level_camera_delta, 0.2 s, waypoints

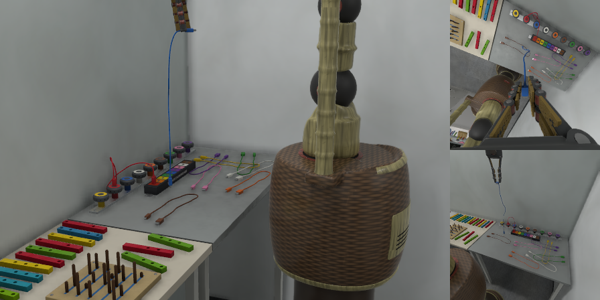R -132 154 1930, 15 99 1, -9 0 100, 16. Base. Camera 734, 0 28 96, 100 0 0

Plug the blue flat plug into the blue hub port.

R500500500500500500484 B500500500
